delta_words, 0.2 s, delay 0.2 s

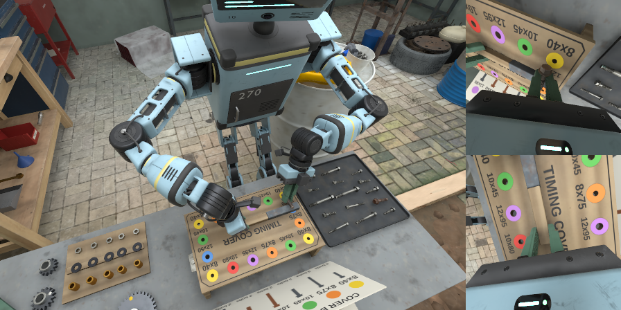R 18 702 304, 36 92 12, 33 -1 -94, 21. L 169 695 388, -20 88 -42, 89 35 30, 11. Base. Camera 838, -2 77 64, 100 2 0

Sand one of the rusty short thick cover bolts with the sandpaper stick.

R down 1 tipaway 0 close 20 L left 46 down 3 near 17 tipaway 0 close 11 B500500500
